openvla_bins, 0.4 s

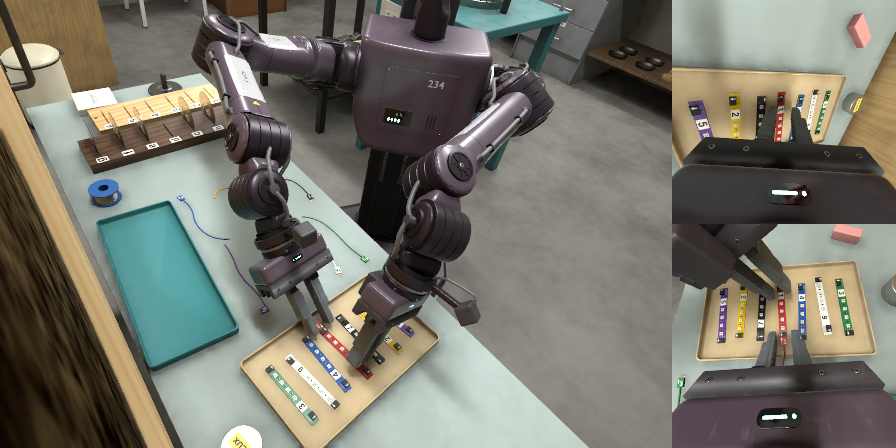R -26 145 649, 40 89 21, -71 44 -55, 20. L 36 183 612, -43 84 34, -58 3 -82, 20. Camera 578, 10 -71 -69

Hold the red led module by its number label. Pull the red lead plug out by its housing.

128 130 130 128 128 128 47 127 129 129 129 129 128 47
